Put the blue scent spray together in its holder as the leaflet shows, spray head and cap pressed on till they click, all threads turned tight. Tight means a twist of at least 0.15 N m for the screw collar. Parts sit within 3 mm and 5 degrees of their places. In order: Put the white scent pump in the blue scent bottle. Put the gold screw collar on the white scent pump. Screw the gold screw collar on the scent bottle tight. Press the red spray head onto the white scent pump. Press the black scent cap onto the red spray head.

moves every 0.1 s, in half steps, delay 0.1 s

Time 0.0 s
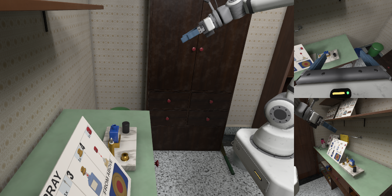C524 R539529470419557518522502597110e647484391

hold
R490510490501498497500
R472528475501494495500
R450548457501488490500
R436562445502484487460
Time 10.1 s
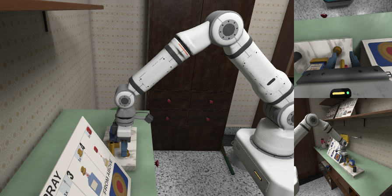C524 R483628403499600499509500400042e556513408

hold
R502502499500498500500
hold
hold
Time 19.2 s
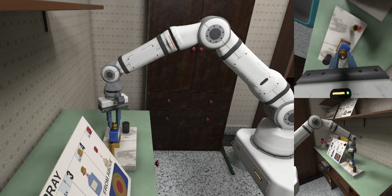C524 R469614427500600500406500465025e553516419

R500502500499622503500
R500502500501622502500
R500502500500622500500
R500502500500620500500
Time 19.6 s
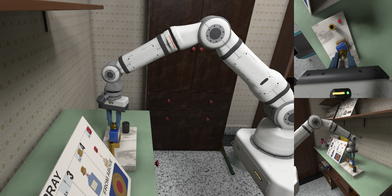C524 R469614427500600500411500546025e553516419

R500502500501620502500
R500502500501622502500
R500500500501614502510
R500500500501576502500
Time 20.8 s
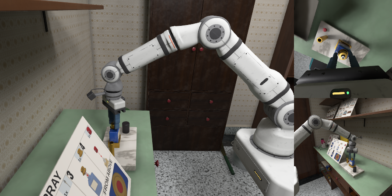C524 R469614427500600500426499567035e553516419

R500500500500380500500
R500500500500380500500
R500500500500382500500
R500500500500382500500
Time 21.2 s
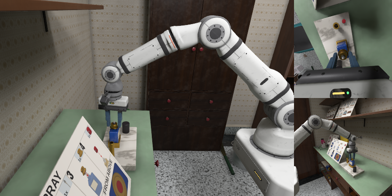C524 R469614427499600500400499491035e553516419

R500500500502382499500
R501498502502380499500
R500498500502380499500
R500500500500380500500
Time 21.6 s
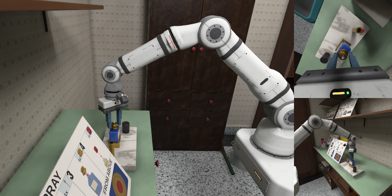C524 R469614427499600501439500421035e553516419

R502500499499382498500
R502500499499382498500
R500498500500380500500
R500500500500380500500
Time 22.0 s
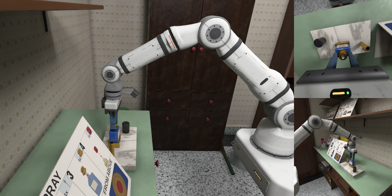C524 R469614427500600500516500401035e553516419

R501500502502380499500
R501500502502382499500
R500500500500382500500
R500498500500382500500
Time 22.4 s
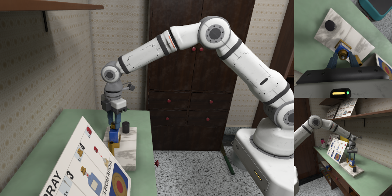C524 R469614427500600500583500444035e553516419

R500500500500380500500
R502500499500380500500
R502500499500380500500
R500498500500382500500
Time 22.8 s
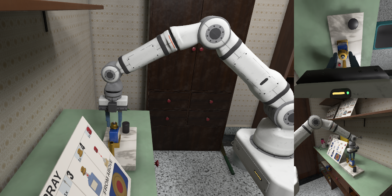C524 R470614427500600500597500524035e553516419

R500498500500382500500
R500500500500382500500
R500500500500388500500
R500500500500426500500
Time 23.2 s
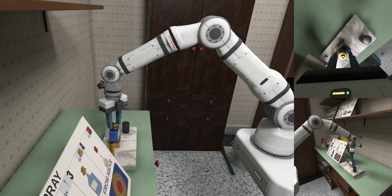C524 R469614427500600500551500586035e553516419

R500500500500468500500
hold
R500498500500500500465
hold
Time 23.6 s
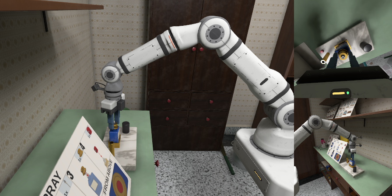C524 R469614427500600500538500593035e553516419

hold
hold
hold
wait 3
R500500500500546500500
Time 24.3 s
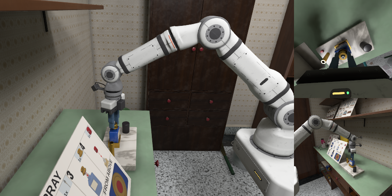C524 R469614427500600500538500593025e553516419

R500500500500592500500
R500500500501618502500
R500500500501618502500
R500500500500618500500
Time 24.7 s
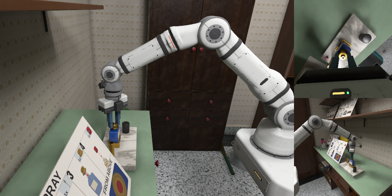C524 R469614427500600500584500555025e553516419

R500500500500620500500
R500500500500620500500
R502500499499620503500
R501502502498618501500
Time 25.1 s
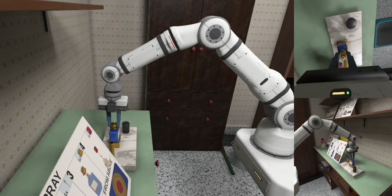C524 R469614427500600500597500476025e553516419

R500502500500618500500
R500502500500620500500
R500502500500620500500
R501502502498620501500
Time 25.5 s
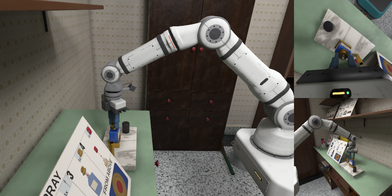C524 R469614427500600500557500418025e553516419

R500502500500618500500
R500502500500618500500
R500502500500620500500
R501502502500620500500
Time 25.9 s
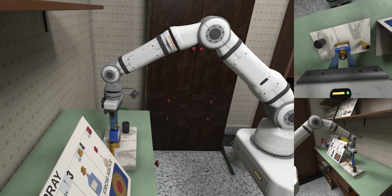C524 R469614427500600500469500405025e553516419

R500502500501620502500
R502502499501618502500
R502502499500618500500
R500502500500620500500
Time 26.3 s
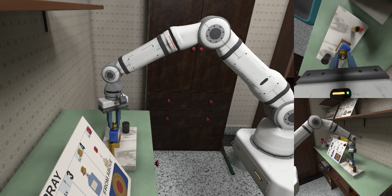C524 R469614427499600500409499458025e553516419

R500502500500620500500
R500502500500620500500
R500502500498618501500
R500502500498618501500
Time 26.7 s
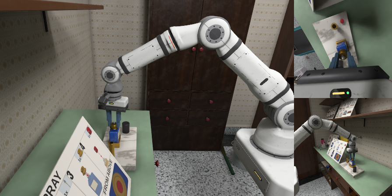C524 R469614427500600500408500538025e553516419

R502502499500620500500
R500502500500620500500
R500502500500612500510
R500502500500574500500
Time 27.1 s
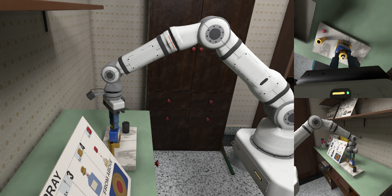C524 R469614427500600500465500594025e553516419

hold
hold
R502498499501492502500
R502498499501454502500
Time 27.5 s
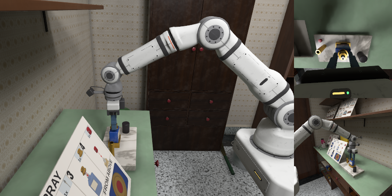C524 R469615427500600500486500599035e553516419

R500498500500412500500
R498498501500386500500
R499500503500382500500
R503498501500382500500
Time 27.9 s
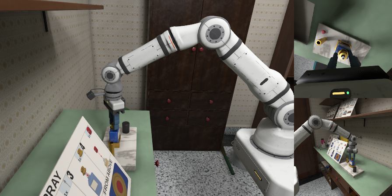C524 R469614427499600500433499574035e553516419

R502498499502382499500
R500500500502380499500
R500500500500380500500
R500500500499380498500
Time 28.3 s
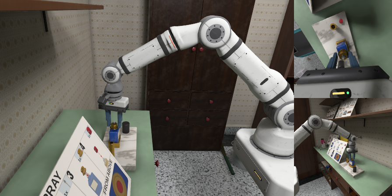C524 R469614427499600501400499502035e553516419

R500498500500382500500
R500500500502382499500
R500500500500380500500
R500500500500380500500
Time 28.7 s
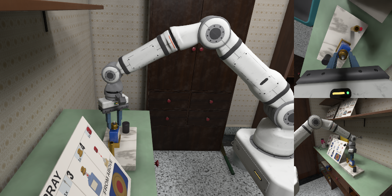C524 R469614427499600501431500428035e553516419

R500500500500380500500
R500498500502382499500
R500498500502382499500
R500500500502382499500
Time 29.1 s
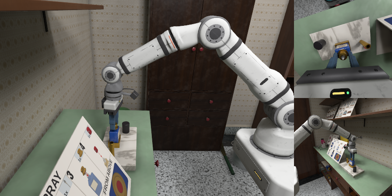C524 R469614427499600500506500400035e553516419

R503500501500380500500
R502500499500380500500
R500500500500380500500
R500500500502382499500
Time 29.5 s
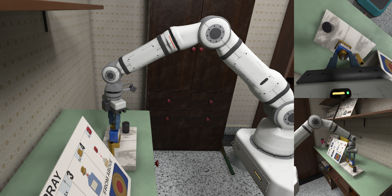C524 R470614427499600500577501436035e553516419

R500500500502382499500
R500498500500380500500
R500498500500380500500
R501500502500382500500
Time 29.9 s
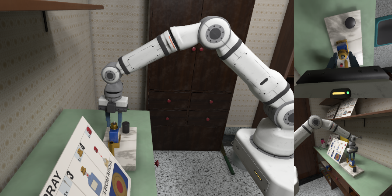C524 R469614427499600500599500514035e553516419

R500500500500382500500
R500500500500380500500
R500498500500388500500
R500498500500426500500
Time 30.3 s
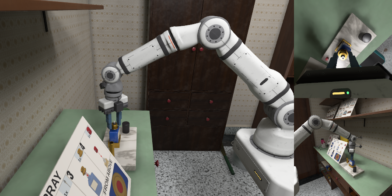C524 R469614427499600500558500582035e553516419

hold
hold
R502500499500500500465
hold
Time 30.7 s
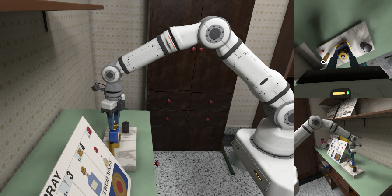C524 R469614427499600500538500592035e553516419

hold
hold
hold
hold
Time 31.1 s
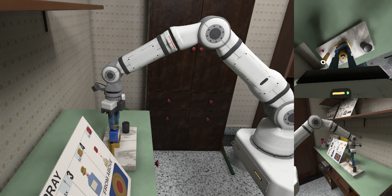C524 R469614427500600500538500593025e553516419

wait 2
R500500500500546500500
R500500500500592500500
R500500500500618500500
R501500502500618500500
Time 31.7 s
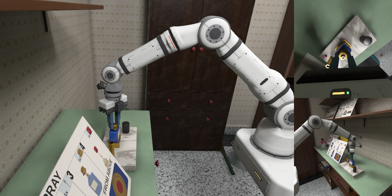C524 R469614427500600500578500563025e553516419

R501500502500618500500
R501500502500620500500
R501500502500620500500
R501502502500620500500
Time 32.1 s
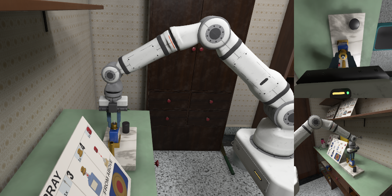C524 R469614427499600500599501486025e553516419

R501502502500618500500
R501502502500618500500
R501502502500620500500
R501502502500620500500
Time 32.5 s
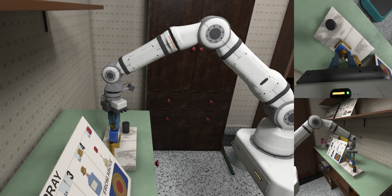C524 R469614427499600500566500425025e553516419

R501502502500620500500
R500502500500620500500
R500502500500620500500
R502502499500618500500
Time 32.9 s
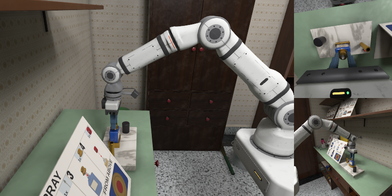C524 R469614427499600500478500402025e553516419

R502502499500618500500
R502502499500618500500
R500502500500620500500
R500502500500620500500
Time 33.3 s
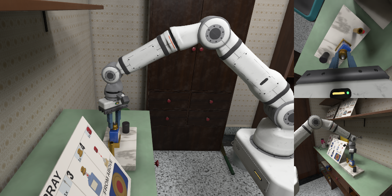C524 R469615427499600500414500449025e553516419

R500502500500620500500
R502502499500618500500
R502502499500618500500
R502502499500620500500
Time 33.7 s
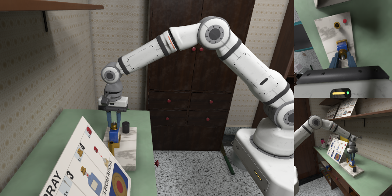C524 R469615427500600500404500528025e553516419

R500502500500620500500
R500502500500620500500
R500502500501618502500
R500502500501612502510
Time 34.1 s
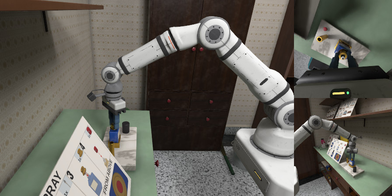C524 R469615427500600500456500590025e553516419

R500502500500574500500
R500502500500532500500
hold
R500498500501492502500
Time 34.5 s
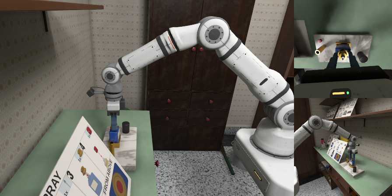C524 R469615427500600500487500599035e553516419

R500498500500456500500
R500498500502416499500
R500498500502392499500
R500500500500386500500
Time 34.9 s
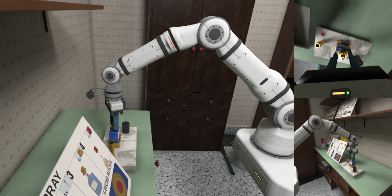C524 R469615427500600501443499583035e553516419

R500500500500386500500
R500500500500386500500
R500498500500386500500
R500498500500386500500
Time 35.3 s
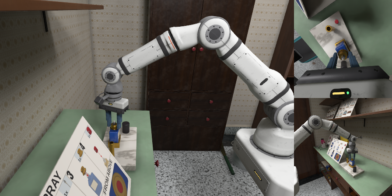C524 R469615427499600500402499518035e553516419

R500498500500386500500
R502500499502386499500
R502500499502386499500
R500500500500386500500
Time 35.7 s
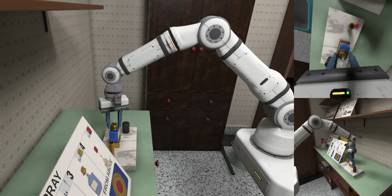C524 R469615427499600501418500443035e553516419

R500500500499386498500
R501500502502388499500
R500500500502388499500
R500498500500394500500
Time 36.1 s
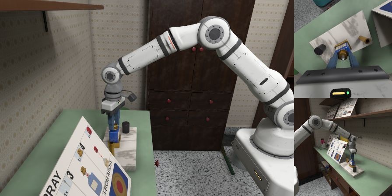C524 R469615427499600501472500404035e553516419

R500500500500430500500
R500500500500470500500
hold
R500498500500500500465
